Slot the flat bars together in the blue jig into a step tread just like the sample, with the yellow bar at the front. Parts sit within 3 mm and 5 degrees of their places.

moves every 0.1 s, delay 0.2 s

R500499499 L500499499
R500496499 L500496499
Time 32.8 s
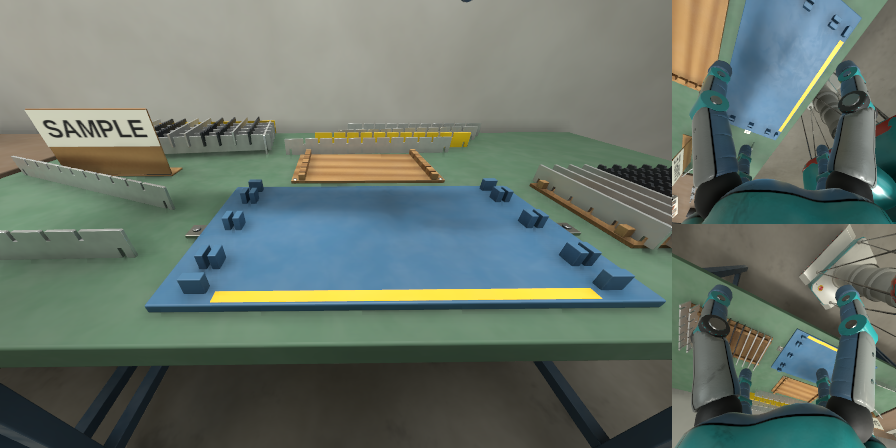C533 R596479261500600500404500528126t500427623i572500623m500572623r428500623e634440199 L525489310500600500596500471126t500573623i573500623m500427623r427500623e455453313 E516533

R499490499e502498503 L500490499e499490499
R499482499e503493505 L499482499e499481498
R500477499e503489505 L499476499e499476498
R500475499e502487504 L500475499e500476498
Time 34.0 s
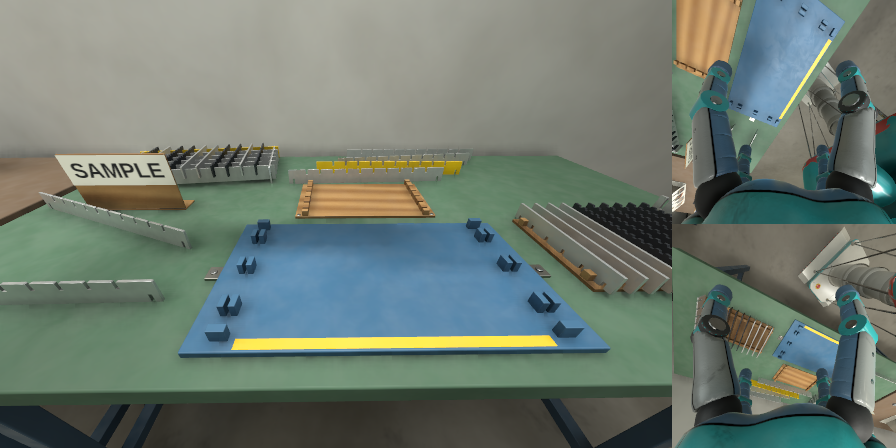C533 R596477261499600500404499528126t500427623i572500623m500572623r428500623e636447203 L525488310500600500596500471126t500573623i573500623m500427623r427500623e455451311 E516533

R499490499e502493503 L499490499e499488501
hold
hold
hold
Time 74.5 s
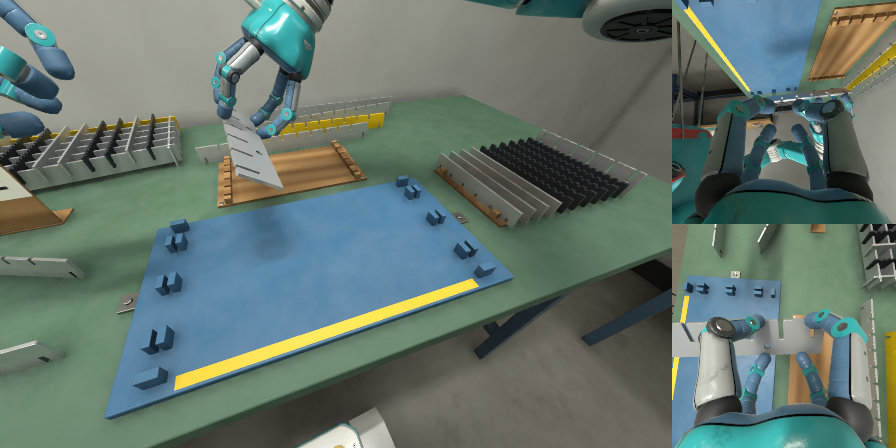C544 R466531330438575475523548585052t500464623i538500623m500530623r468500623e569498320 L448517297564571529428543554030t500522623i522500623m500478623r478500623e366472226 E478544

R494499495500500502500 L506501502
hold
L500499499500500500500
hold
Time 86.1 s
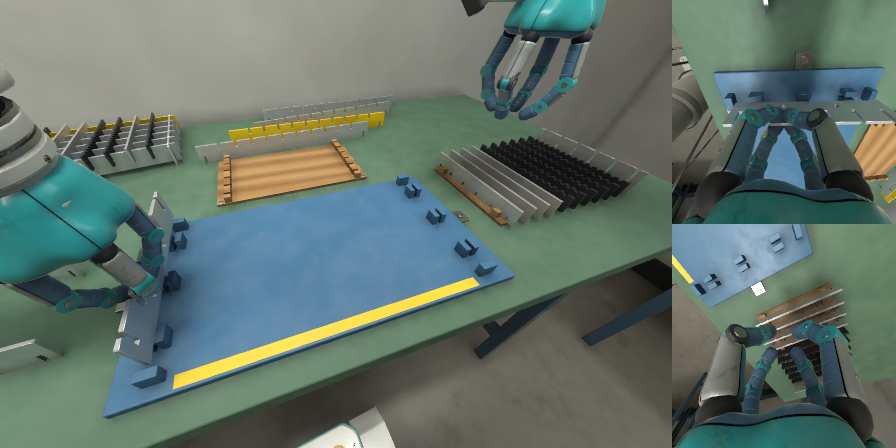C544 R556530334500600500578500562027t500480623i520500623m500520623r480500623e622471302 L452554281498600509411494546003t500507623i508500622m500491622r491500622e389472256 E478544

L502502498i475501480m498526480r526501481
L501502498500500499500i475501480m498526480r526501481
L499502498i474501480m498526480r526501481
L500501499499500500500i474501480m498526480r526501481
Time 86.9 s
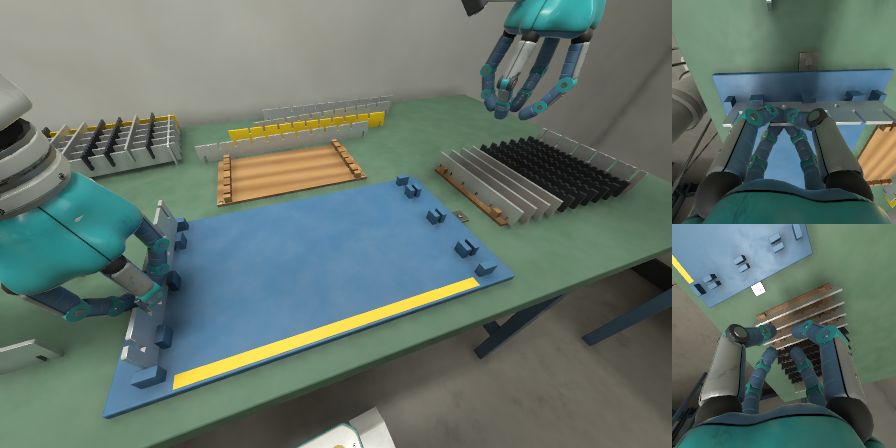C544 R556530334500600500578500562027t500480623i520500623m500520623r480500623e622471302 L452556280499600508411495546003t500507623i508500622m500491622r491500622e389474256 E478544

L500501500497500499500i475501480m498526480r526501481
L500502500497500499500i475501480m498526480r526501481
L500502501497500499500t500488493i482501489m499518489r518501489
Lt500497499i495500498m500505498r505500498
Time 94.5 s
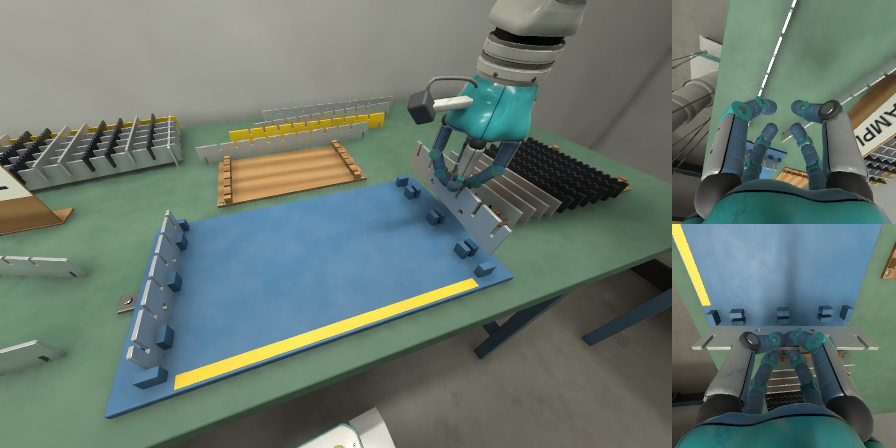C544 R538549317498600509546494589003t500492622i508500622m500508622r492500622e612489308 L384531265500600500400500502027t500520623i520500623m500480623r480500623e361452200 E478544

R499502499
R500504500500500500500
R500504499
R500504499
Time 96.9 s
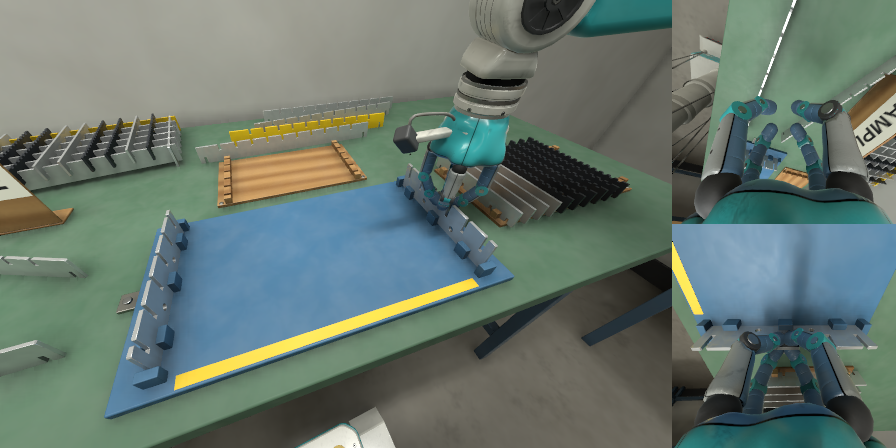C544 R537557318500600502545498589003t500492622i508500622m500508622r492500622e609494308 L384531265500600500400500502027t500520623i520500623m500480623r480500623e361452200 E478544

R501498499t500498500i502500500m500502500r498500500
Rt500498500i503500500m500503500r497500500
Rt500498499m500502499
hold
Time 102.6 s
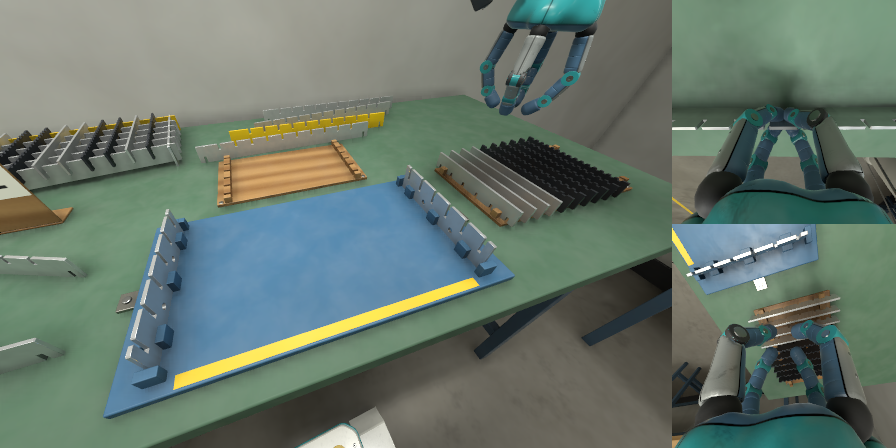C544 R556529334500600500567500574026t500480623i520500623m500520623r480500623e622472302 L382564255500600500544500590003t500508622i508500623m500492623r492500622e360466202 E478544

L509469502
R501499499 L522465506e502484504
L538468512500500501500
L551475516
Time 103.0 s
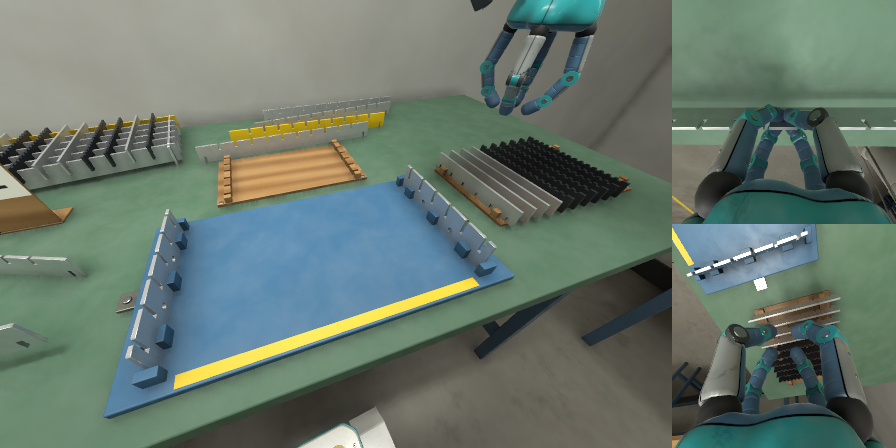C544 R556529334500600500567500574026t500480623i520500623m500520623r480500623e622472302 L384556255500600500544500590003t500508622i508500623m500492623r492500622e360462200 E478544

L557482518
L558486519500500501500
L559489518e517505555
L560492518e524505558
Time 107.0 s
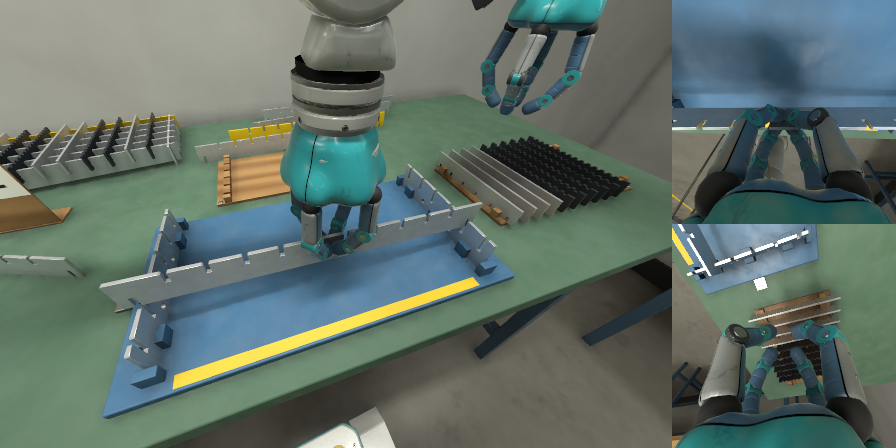C544 R557529334500600500567500574026t500480623i520500623m500520623r480500623e622472302 L497552292496600498546504589003t500508622i508500623m500492623r492500622e434477273 E478544

L501502501
L501502503
L501502502500500499500
L500502498
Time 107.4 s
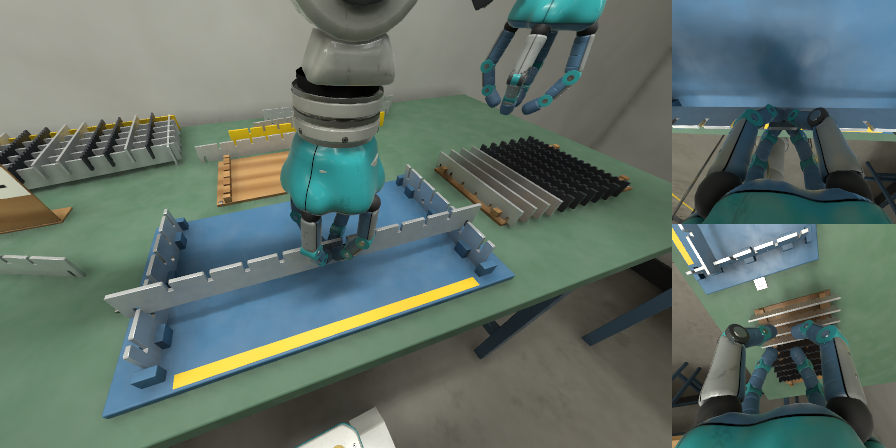C544 R557529334500600500567500574026t500480623i520500623m500520623r480500623e622472302 L497554292495600498546504589003t500508622i508500623m500492623r492500622e434478273 E478544

L498501495
L498501495
L499501498500500499500
L500501499
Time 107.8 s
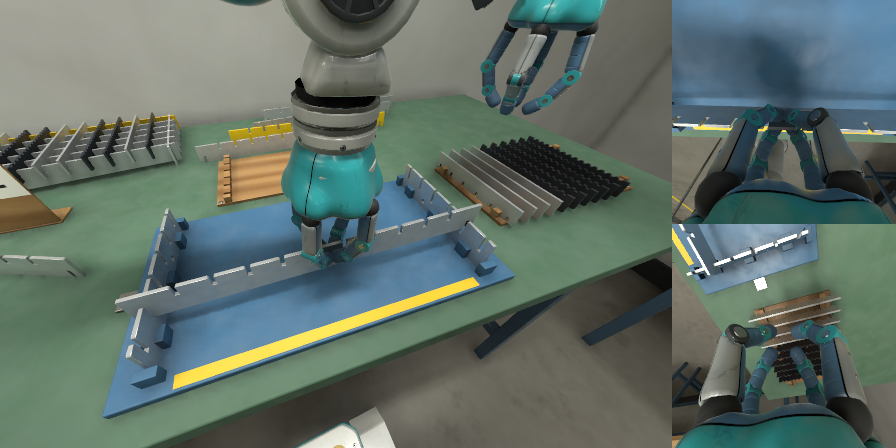C544 R557529334500600500567500574026t500480623i520500623m500520623r480500623e622472302 L497555291496600498546504589003t500508622i508500623m500492623r492500622e433479273 E478544

L501501501500500499500
L503500503501500499500
L503500503501500499500
hold
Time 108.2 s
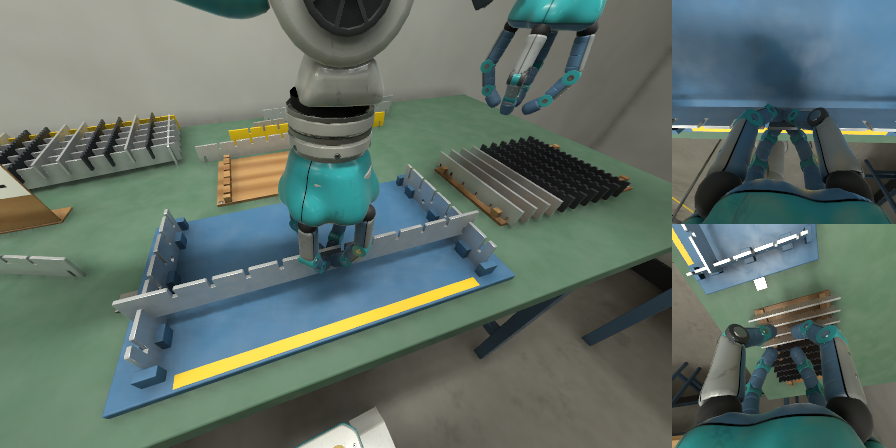C544 R557529334500600500567500574026t500480623i520500623m500520623r480500623e622472302 L497556291497600498546503589003t500508622i508500623m500492623r492500622e433480272 E478544

L499500500
L498500498
L497501497500500499500
L498500498
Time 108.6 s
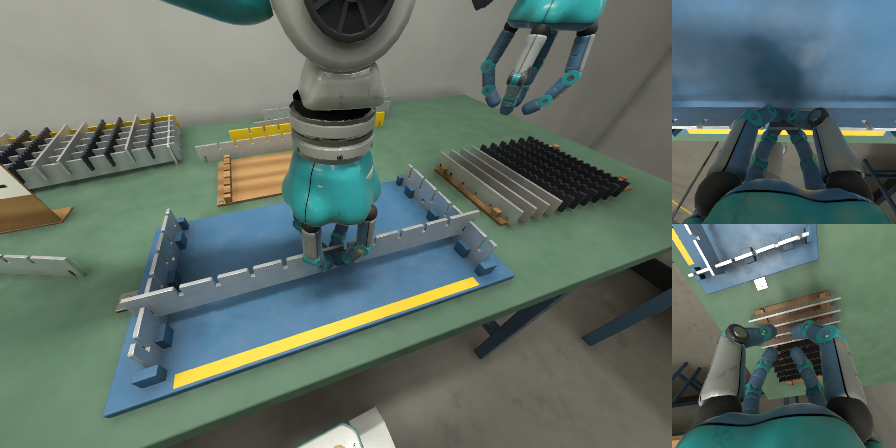C544 R557529334500600500567500574026t500480623i520500623m500520623r480500623e622472302 L498557292498600498546502589003t500508622i508500623m500492623r492500622e433480272 E478544

L499500499
L500501500
L501502500
L501503499
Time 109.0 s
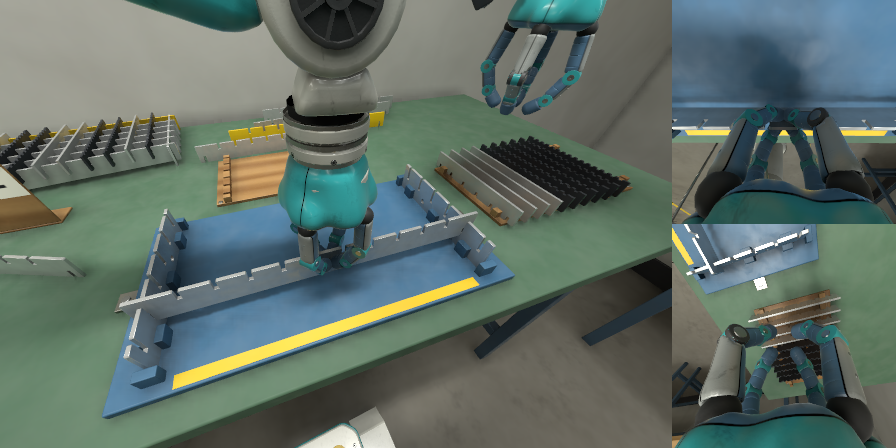C544 R557529334500600500567500574026t500480623i520500623m500520623r480500623e622472302 L497558291499600498546502589003t500508622i508500623m500492622r492500622e432481272 E478544

L501504499501500500500
L500503499t500490494i483500489m500517489r516500489
Lt500498499i497500498m500503498r503500498
Lt500501500i501500500m500499500r499500500
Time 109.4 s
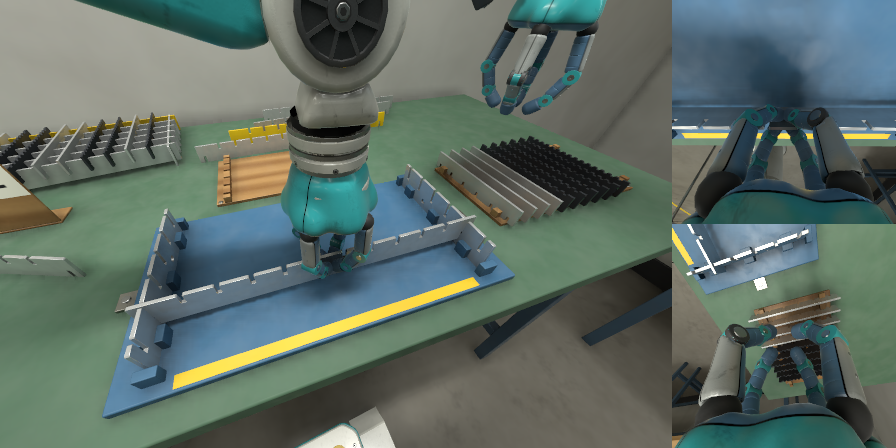C544 R557529334500600500567500574026t500480623i520500623m500520623r480500623e622472302 L497560292499600499546501589003t500508622i508500623m500492623r492500622e432482272 E478544

Lt500502500i502500500m500498500r498500500
Lt500503500i503500500m500497500r497500500
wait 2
L500497499t500505500i506500500m500495500r495500500
L500494499t500505500
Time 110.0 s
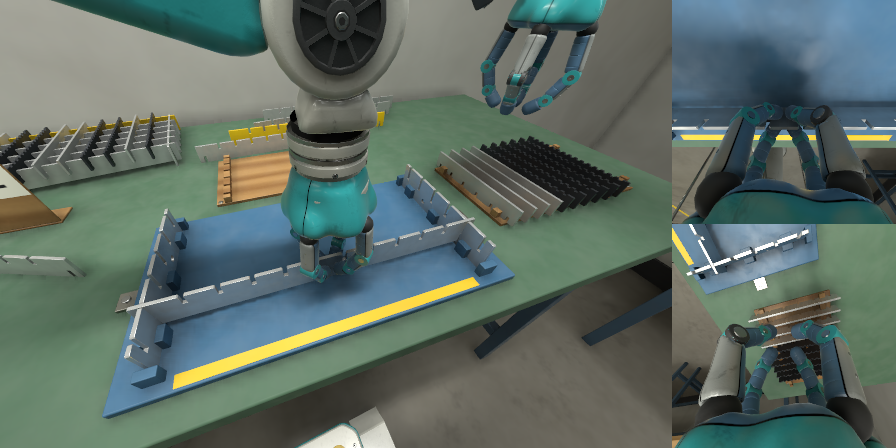C544 R557529334500600500567500574026t500480623i520500623m500520623r480500623e622472302 L497560292499600499546501589011t500512623i512500623m500488623r488500623e432482272 E478544

L500489500
L498484500t500504500i504500500m500496500r496500500
L487480499501501500500t500504500i504500500m500496500r496500500
L472479499502502500500
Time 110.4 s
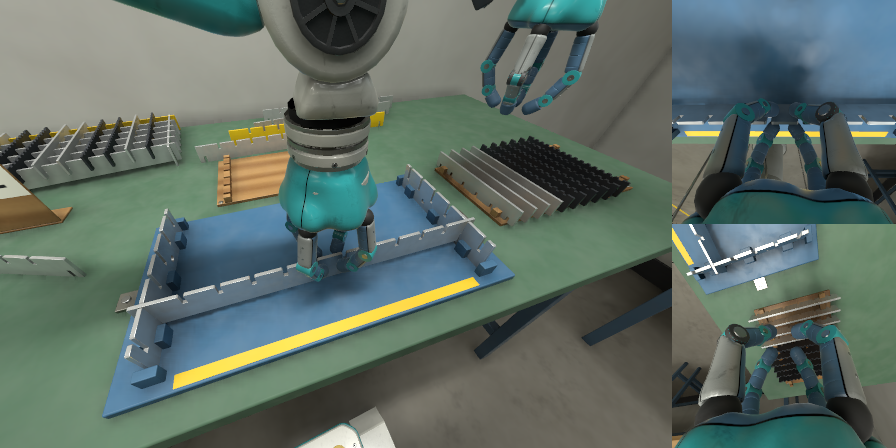C544 R557529334500600500567500574026t500480623i520500623m500520623r480500623e622472302 L497557292499600499546501589020t500517623i517500623m500483623r484500623e432481272 E478544

L455483500504504500500
L443488500505505500500
L437492499505505500500
L436494499505505500500
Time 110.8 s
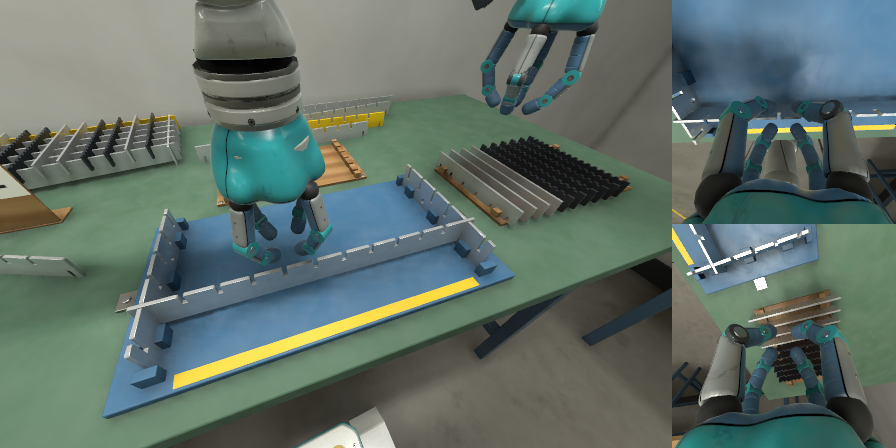C544 R557529334500600500567500574026t500480623i520500623m500520623r480500623e622472302 L483550292499600504550497587027t500520623i520500623m500480623r480500623e420475271 E478544

L436496499506505500500
L436497499506505500500
L436498499505505501500
L436499499505505501500e458489460
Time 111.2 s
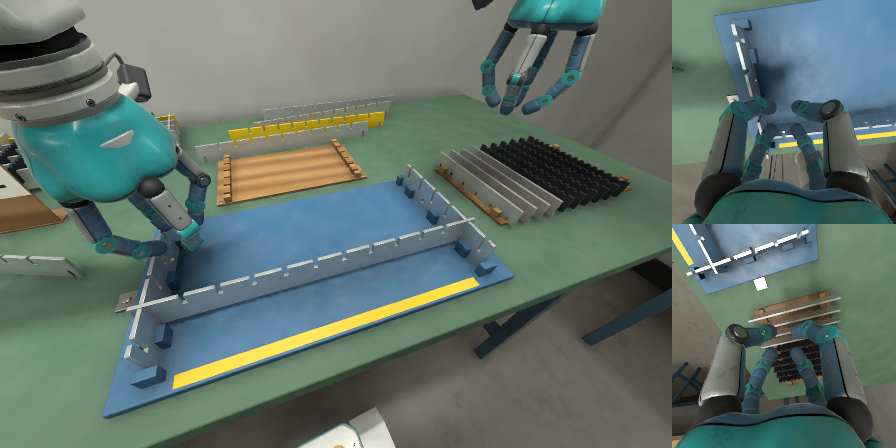C544 R557529334500600500567500574026t500480623i520500623m500520623r480500623e622472302 L455548292501599512556490582027t500520623i520500623m500480623r480500623e395469261 E478544

L435500500506505501500e464489459
L436500500506505501500
L436500499505505501500
L436500499505505501500
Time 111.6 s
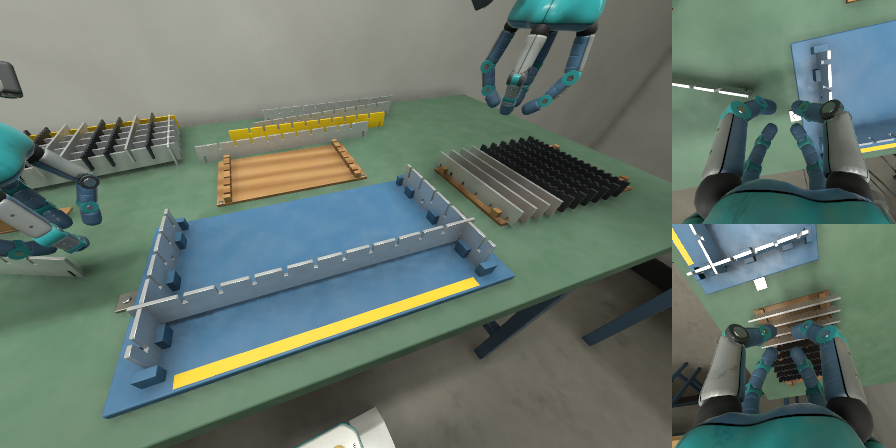C544 R557529334500600500567500574026t500480623i520500623m500520623r480500623e622472302 L427548293501598520562484576027t500520623i520500623m500480623r480500623e376465244 E478544

L436502499506505501500e482495462
L436502499506505501500
L437503500506505501500
L438504499505505502500
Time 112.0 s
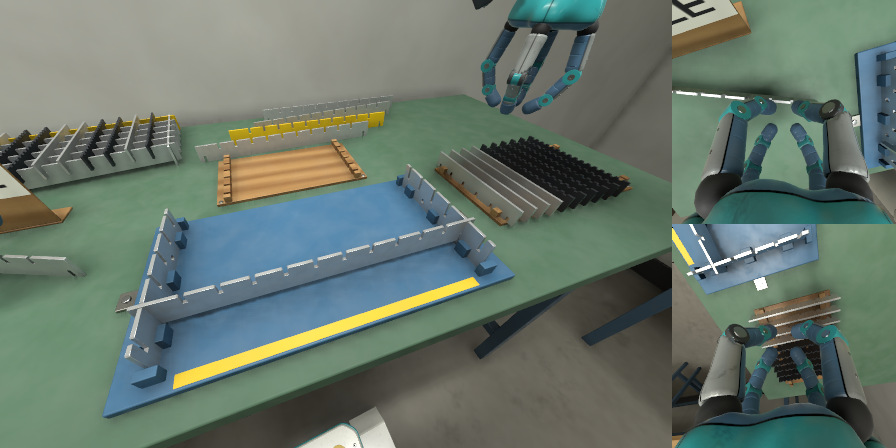C544 R557529334500600500567500574026t500480623i520500623m500520623r480500623e622473302 L399549293502596528568478570027t500520623i520500623m500480623r480500623e366463225 E478544

L446503500505505502500
L456504500504504501500
L469504499503502501500
L481503500502501501500
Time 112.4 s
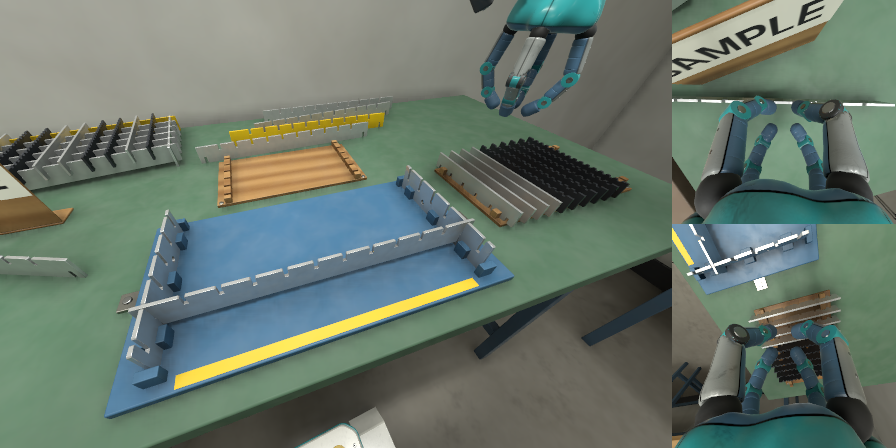C544 R557529334500600500567500574026t500480623i520500623m500520623r480500623e622473302 L374552293502594535573475563027t500520623i520500623m500480623r480500623e362464214 E478544

L492502500
L498500500501501500500
hold
L500498499500500500500
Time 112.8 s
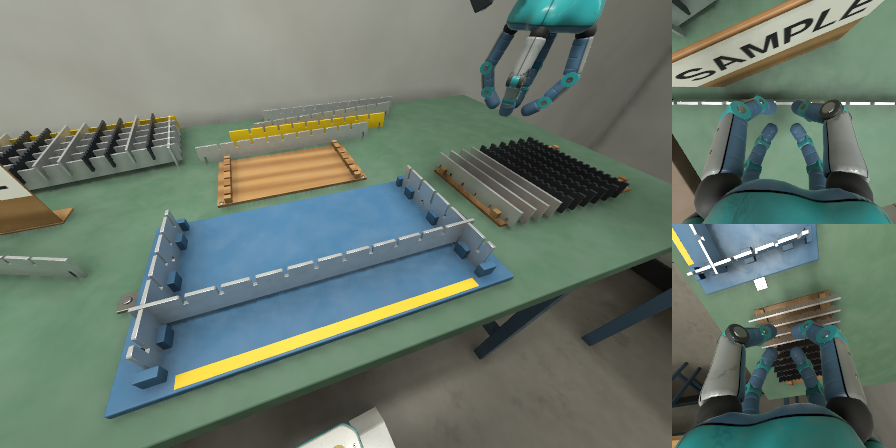C544 R557529334500600500567500574026t500480623i520500623m500520623r480500623e622473302 L367553293502593537574474562027t500520623i520500623m500480623r480500623e361465212 E478544

hold
L501500499
L502505500
L503512501e502503509
L502520504e502510512
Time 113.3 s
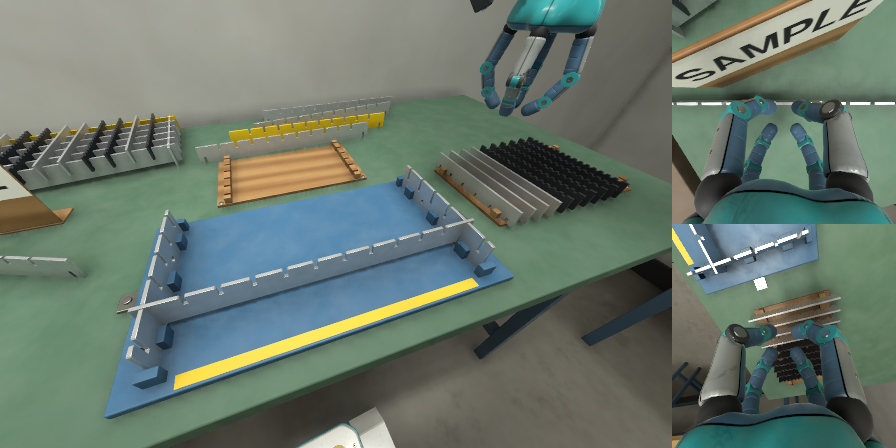C544 R557529334500600500567500574026t500480623i520500623m500520623r480500623e622473302 L367554293502593538574474561027t500520623i520500623m500480623r480500623e361466211 E478544

L501522507500499500500e503516513
L501519506e503514511
L501512505t500497500i496500500m500504500r503500500e503508510
L500505502t500496500r504500500e502503506
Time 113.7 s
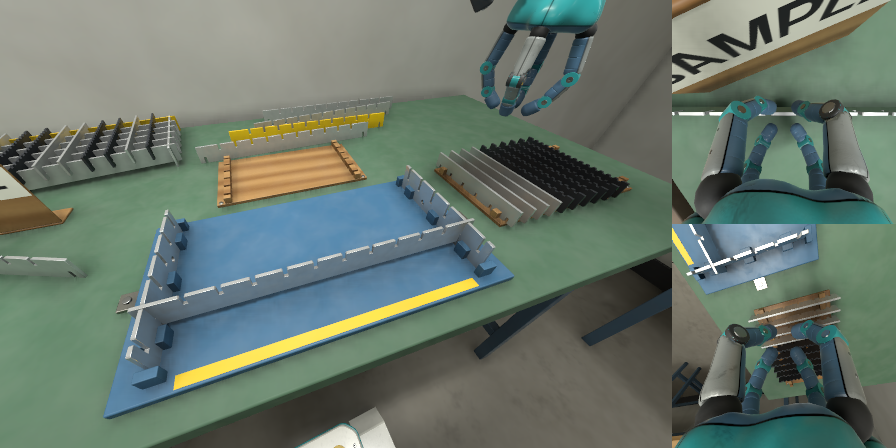C544 R557529334500600500567500574026t500480623i520500623m500520623r480500623e622472302 L368562295502593537574474562027t500520623i520500623m500480623r480500623e362469216 E478544

Li495500500m500505500e500503500
Lt500496500i495500500m500505500r504500500
Lt500496500i495500500m500505500r504500500
L500497500t500496500i495500500m500505500r504500500
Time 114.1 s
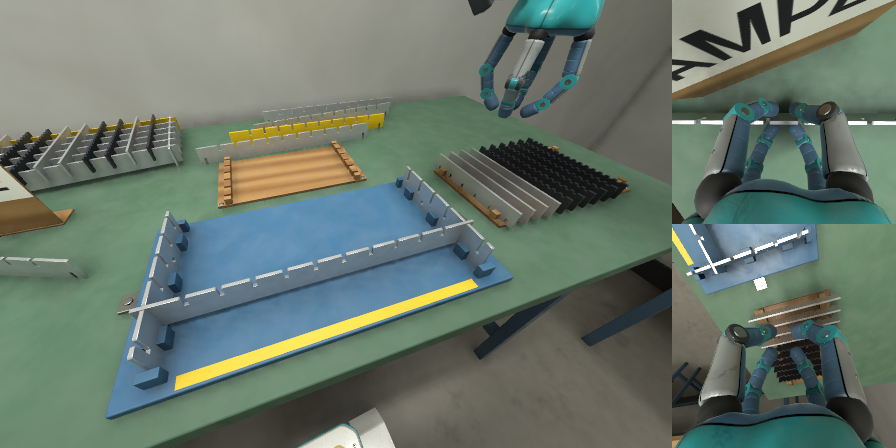C544 R557530334500600500567500574026t500480623i520500623m500520623r480500623e622472302 L368565296502593537574474562019t500517623i516500623m500484623r483500623e363472218 E478544

Lt500496500i495500500m500505500r504500500
Lt500496500i495500500m500505500r505500500
Li499500499m500500499
Lt500501500i500500499m500500499r505500500
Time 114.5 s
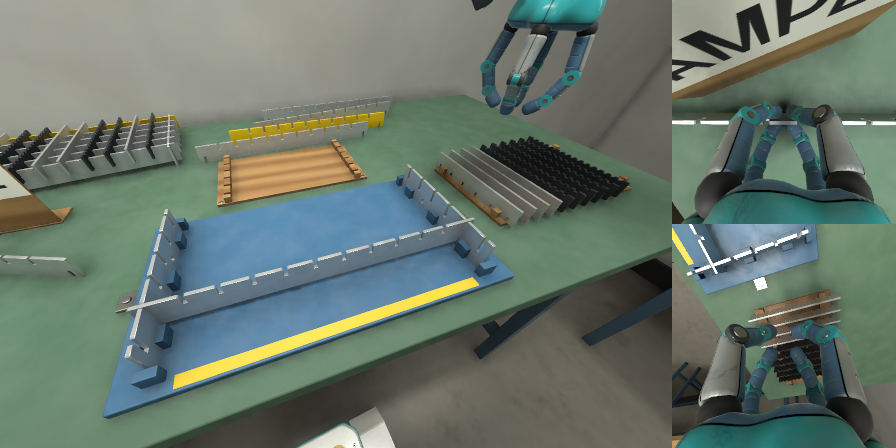C544 R557529334500600500567500574026t500480623i520500623m500520623r480500623e622472302 L368565296502593537574474562011t500512623i512500624m500488624r487500623e363472218 E478544

Lt500496498i491500496m500509496r507500497
Lt500488493i480500489m500519489r517500489
Lt500481488i472500481m500527482r525500481
Lt500482488i473500480m500526481r525500481
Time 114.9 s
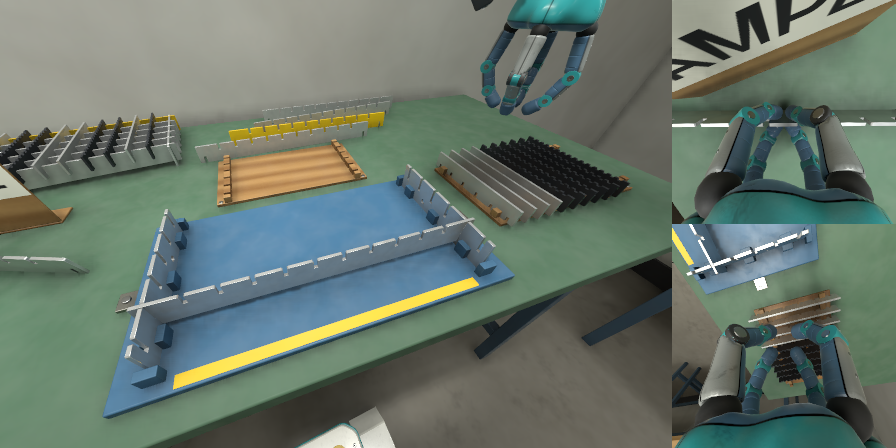C544 R557529334500600500567500574026t500480623i520500623m500520623r480500623e622472302 L368565296502593537574474562007t500511623i510500623m500490623r490500623e363472218 E478544

L501497499m500526481
L501491499
L502484498
L511475498499499500500
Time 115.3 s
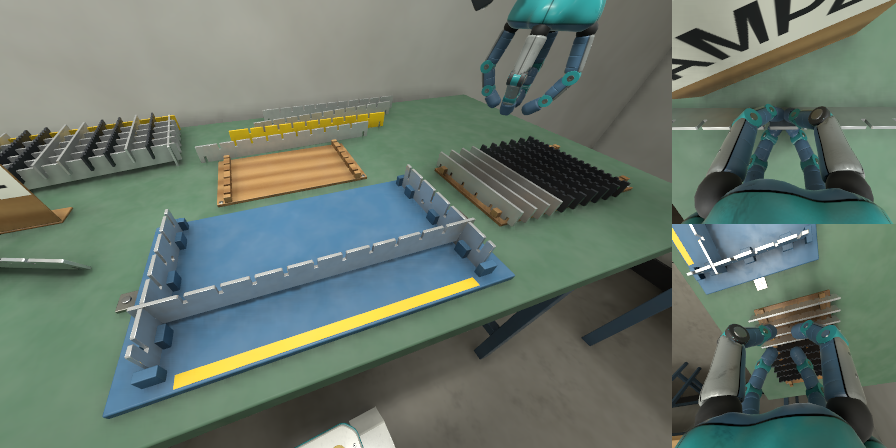C544 R557529334500600500567500574026t500480623i520500623m500520623r480500623e622472302 L368564296502593537574474562003t500508622i508500622m500492622r492500622e363472218 E478544

L523469499498499500500
L539470501497497500500
L553475502495496499500
L561481502494495499500e509489525
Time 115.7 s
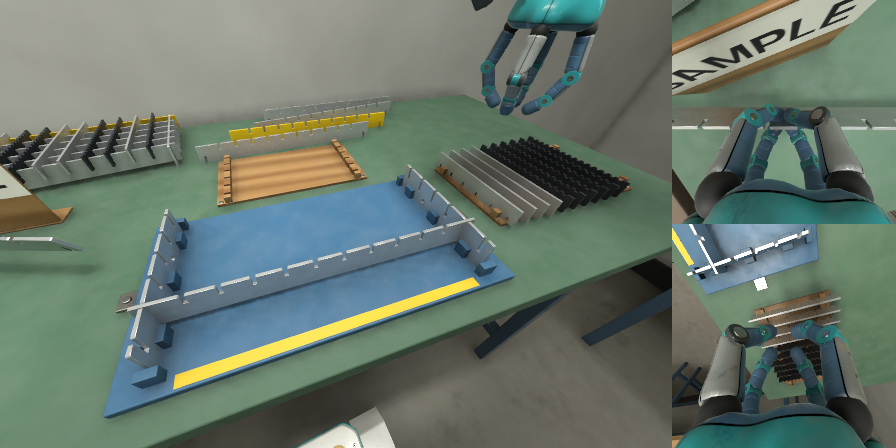C544 R557529334500600500567500574026t500480623i520500623m500520623r480500623e622472302 L374554296501593535573475564003t500508621i508500622m500492622r492500622e362466216 E478544

L563485502494495499500e513492532
L563488502494495499500e515496534
L564491501494495499500e519500537
L565491502495495500500t500485490i474500481m500526480e524499541
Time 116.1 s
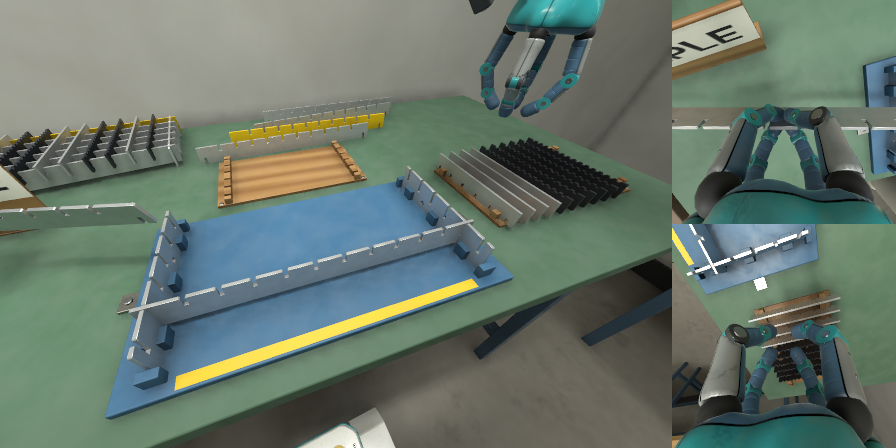C544 R557530334500600500567500574026t500480623i520500623m500520623r480500623e622472302 L400548297500596527568480570003t500508621i508500622m500492622r492500622e366462226 E478544

L565493502494494500500
L565493503494494500500
L565496502494495499500
L565496502495495499500
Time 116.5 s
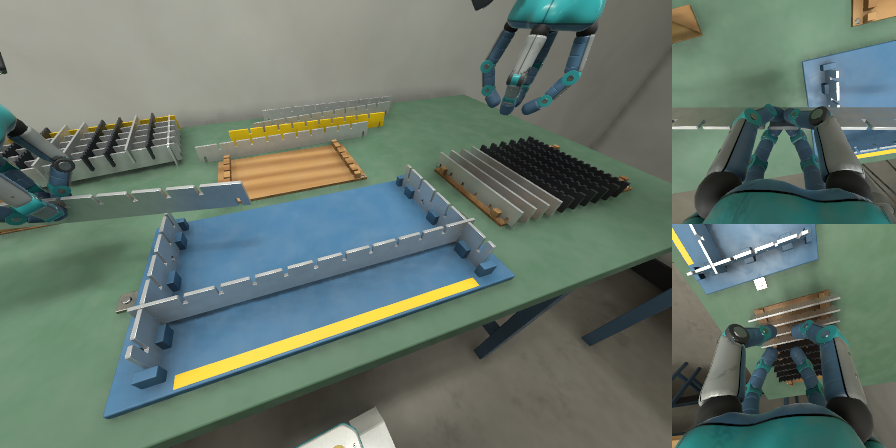C544 R557529334500600500567500574026t500480623i520500623m500520623r480500623e622472302 L428544298499598519562486577003t500508621i508500622m500492622r492500622e376462243 E478544

L565497502495495500500
L565498502495495500500e553505535
L564499501494494500500
L563500501494494500500
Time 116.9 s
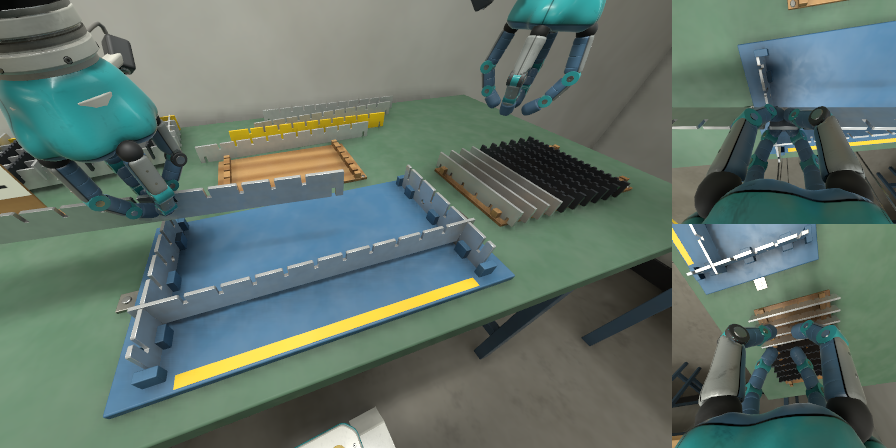C544 R557529334500600500567500574026t500480623i520500623m500520623r480500623e622472302 L456544299498599511556493583003t500508621i508500622m500492622r492500622e394465260 E478544

L561500502495495501500
L554501501496496501500m501527479r524500481
L546502500497497500500
L531503500498497500500
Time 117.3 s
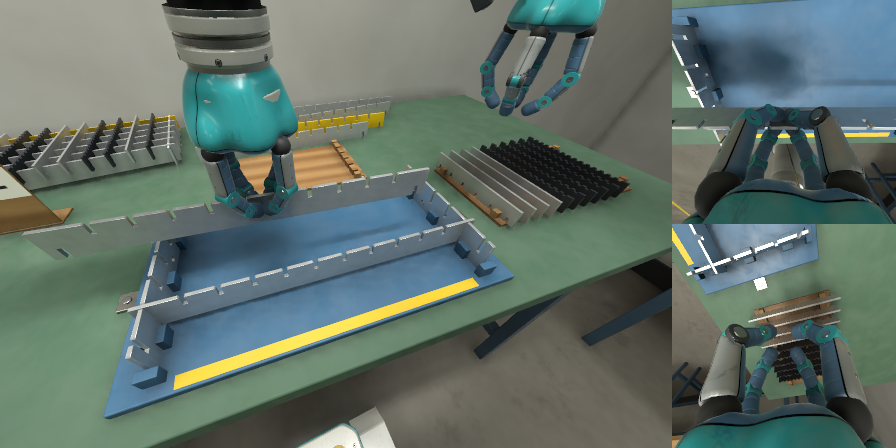C544 R557529334500600500567500574026t500480623i520500623m500520623r480500623e622472302 L483545299496600502549500587003t500508621i508500622m500492622r492500622e418468271 E478544

L519503500499498500500
L509501501
L503499500
hold
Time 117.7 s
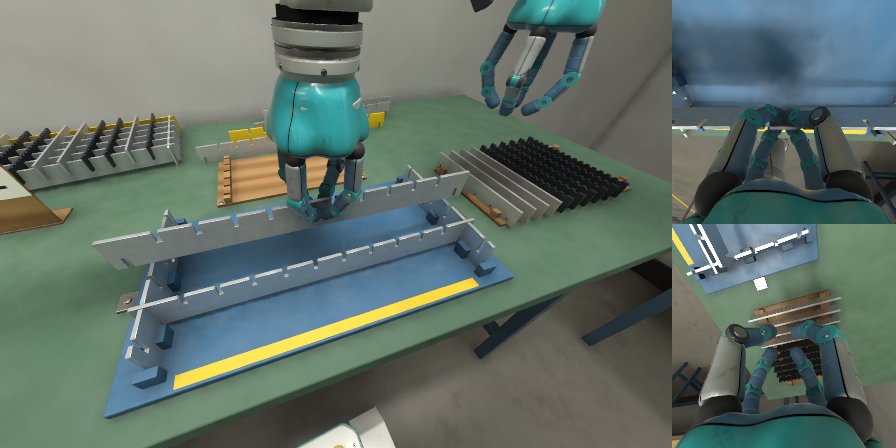C544 R557529334500600500567500574026t500480623i520500623m500520623r480500623e622472302 L495547300495600499546503589003t500508621i508500622m500492622r492500622e433471273 E478544

hold
hold
L501501500499500501500
L501503500499501501500
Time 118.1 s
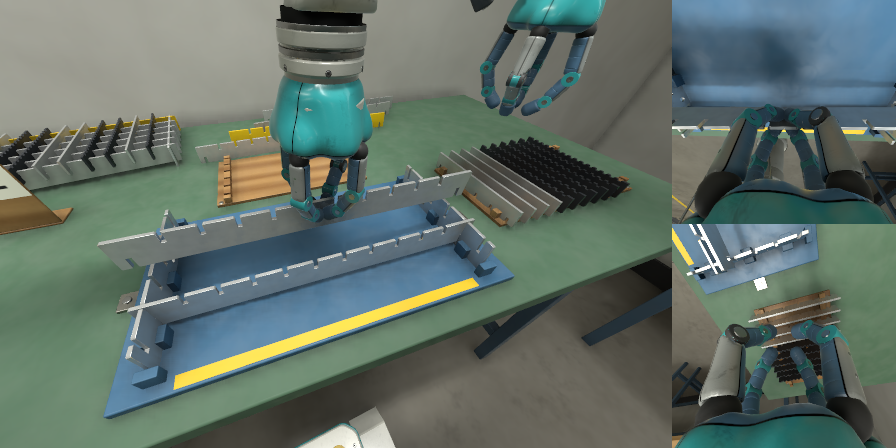C544 R557529334500600500567500574026t500480623i520500623m500520623r480500623e622472302 L495547300496600499546503589003t500508621i508500622m500492622r492500622e434472273 E478544

L501504500499501501500
L500503501499501501500
L500503500
L500503498500500501500i475500482m501527478
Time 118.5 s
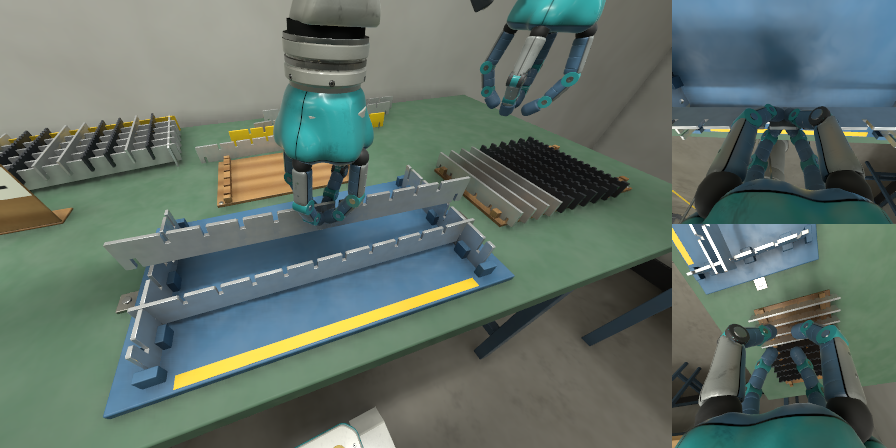C544 R557529334500600500567500574026t500480623i520500623m500520623r480500623e622472302 L495548300494600497546505588003t500508621i508500622m500492622r492500622e435473273 E478544

L500503496
L500503496
L500503499
L501502502m501528478
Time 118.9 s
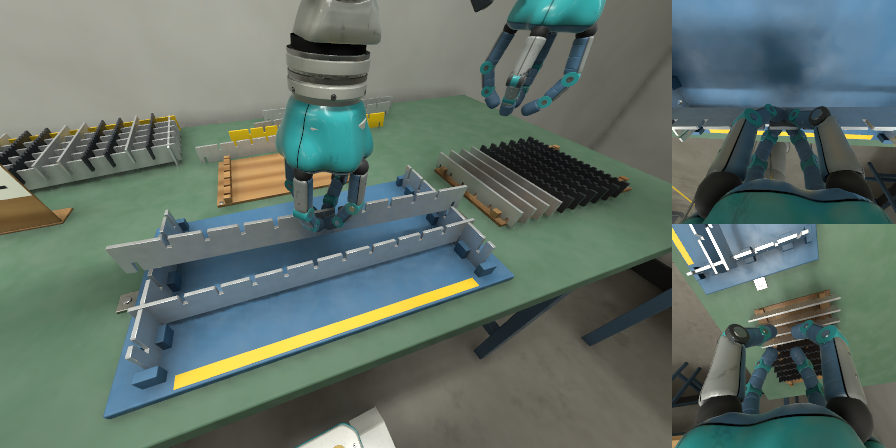C544 R557529334500600500567500574026t500480623i520500623m500520623r480500623e622472302 L495550299493600497547506588003t500508621i508500622m500492622r492500622e436474273 E478544

L501502503
L500502500t500485491m501528478
L499502497m501528478
L499502496m501528478
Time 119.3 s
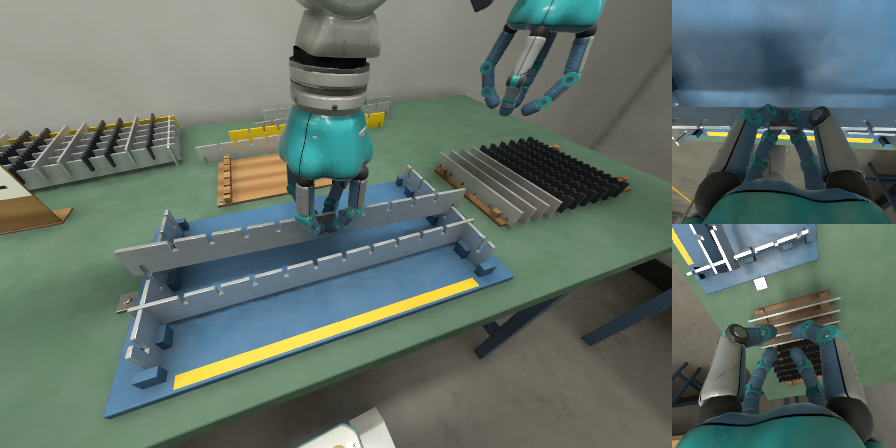C544 R557529334500600500567500574026t500480623i520500623m500520623r480500623e622472302 L495552300493600497547506588003t500508621i508500622m500492622r492500622e436475273 E478544

L500502497m501528478
L501502500m501528478
L501502503m501528477
L501502503m501528477
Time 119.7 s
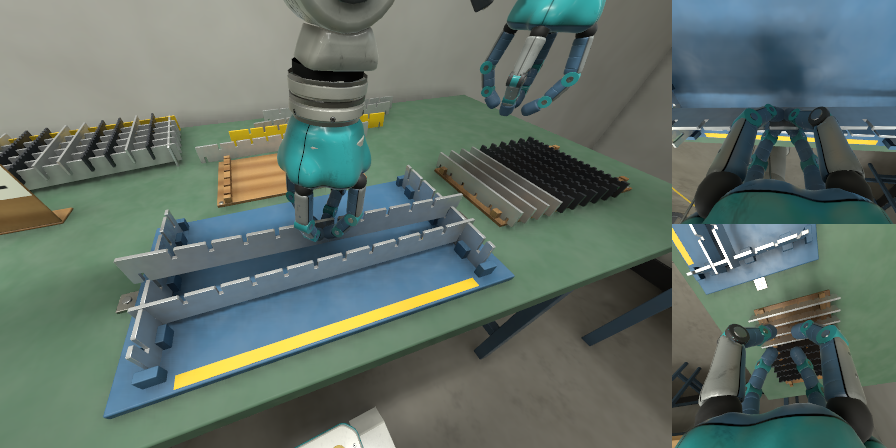C544 R557529334500600500567500574026t500480623i520500623m500520623r480500623e622472302 L495554299493600497547506588003t500508622i508500622m500492622r492500622e436476273 E478544

L500502499m501528477
L498502497501500499500m502528477
L498502496m502528477
L498501497500500499500m502528477
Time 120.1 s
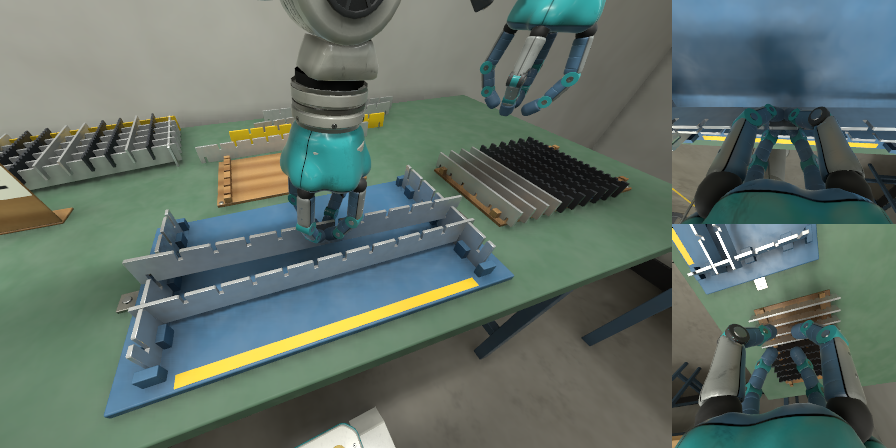C544 R557529334500600500567500574026t500480623i520500623m500520623r480500623e622473302 L495555300493600497547506588003t500508622i508500622m500492622r492500622e437477273 E478544

L499500498500500499500m502528477
L499500501m502528477
L501501503501500499500t501485490m502528477
L502501503t501485490m502528477
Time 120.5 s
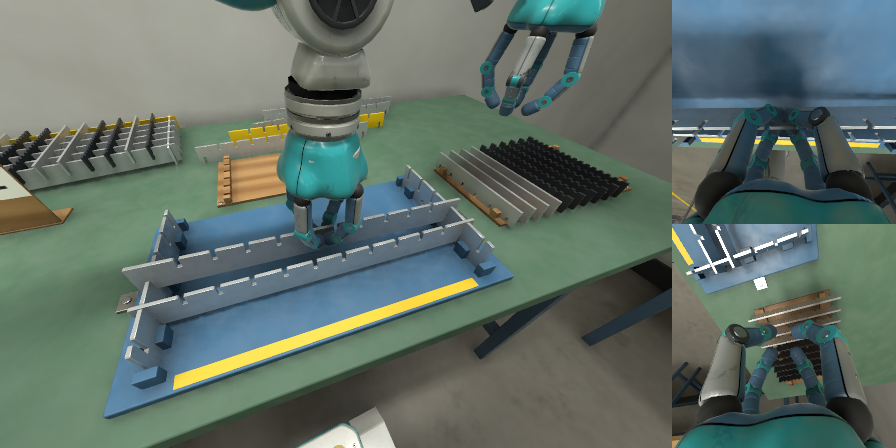C544 R557529334500600500567500574026t500480623i520500623m500520623r480500623e622473302 L495556299496600498547504588003t500508622i508500622m500492622r492500622e435478273 E478544

L502500501t501485490m502528477
L501499500501500499500t501485490m502528477
L499500499t501485490m502528477
L498500498500500499500t501485490m502528477
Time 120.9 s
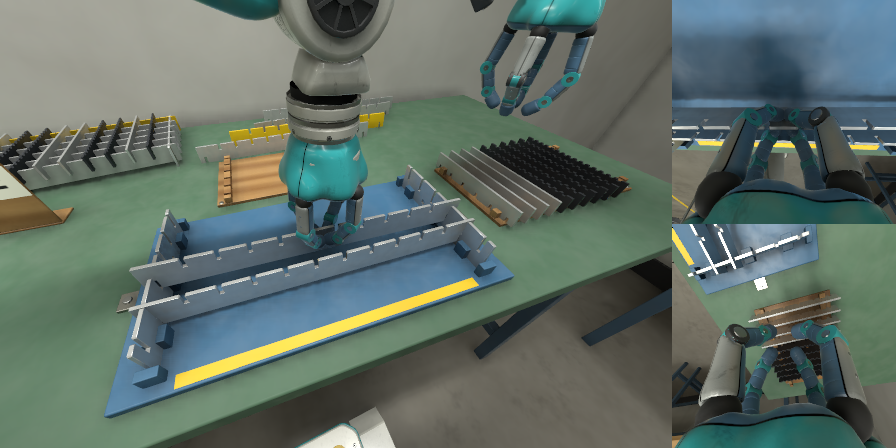C544 R557529334500600500567500574026t500480623i520500623m500520623r480500623e622473302 L495557300496600498547503588003t500508622i508500622m500492622r492500622e436478273 E478544

L498500498i475500483m502528477
Lm502528477
L501500499t501485491m502528477
L502501500t501485491m502528477
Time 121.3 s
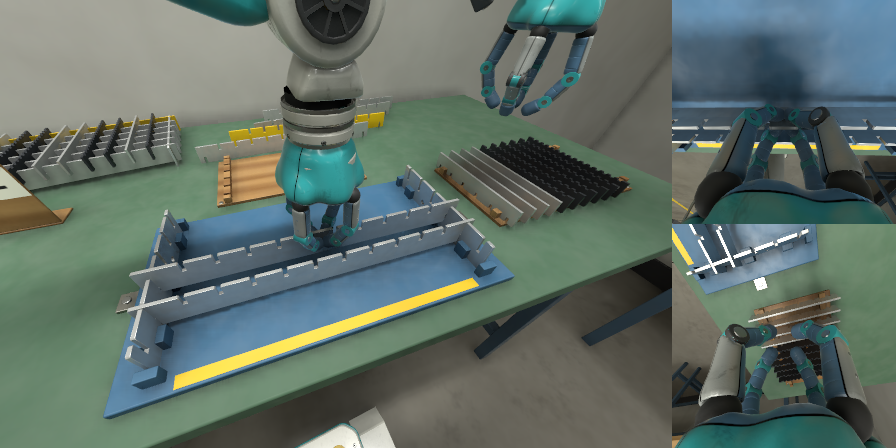C544 R557529334500600500567500574026t500480623i520500623m500520623r480500623e622472302 L494558300497600498547503588003t500508622i508500622m500492622r492500622e434479273 E478544

L502502500t501485491m502528477
L501503499t501485490m502528476
L500504499t501489493i481500488m502523484r519500487
Lt500496498i493500497m501508496r507500497
